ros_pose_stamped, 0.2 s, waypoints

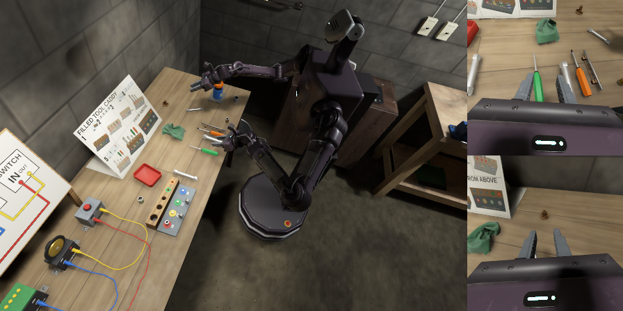R 643 -279 141, 83 3 -56, 3 -100 -1, 30. L 485 67 104, 72 -37 -59, -46 -89 0, 40. Base. Camera 513 903 1100, -9 -60 -79, -99 -1 13
right_pose: {position: {x: 0.6434, y: -0.2788, z: 0.1407}, orientation: {x: -0.884, y: -0.010, z: -0.468, w: 0.010}}
right_gripper: {position: 0.0300}
left_pose: {position: {x: 0.4854, y: 0.0671, z: 0.1040}, orientation: {x: 0.867, y: -0.209, z: 0.440, w: 0.106}}
left_gripper: {position: 0.0403}
base: {forward: 0.0000, left: 0.0000, turn_left: 0.000}

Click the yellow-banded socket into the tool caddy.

right_pose: {position: {x: 0.6433, y: -0.2789, z: 0.1406}, orientation: {x: -0.884, y: -0.010, z: -0.468, w: 0.010}}
left_pose: {position: {x: 0.4651, y: 0.0183, z: 0.0994}, orientation: {x: 0.858, y: -0.238, z: 0.439, w: 0.123}}
